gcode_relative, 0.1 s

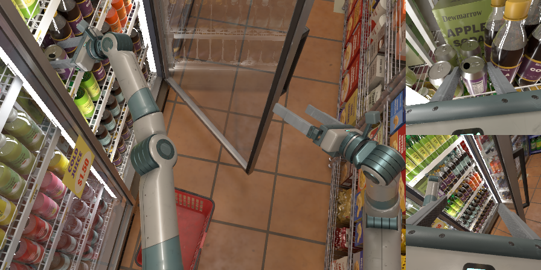R 652 26 1333, 58 72 -38, 44 -67 -60, 128. L 778 769 1187, 4 87 -48, 100 -5 0, 68. Camera 139 162 2247, 40 8 -91, 20 -98 0

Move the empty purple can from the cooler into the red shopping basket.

T2 G91 G1 X0.2 Y1.2 Z-0.6 A0.0 B0.0 C0.0 S68.0
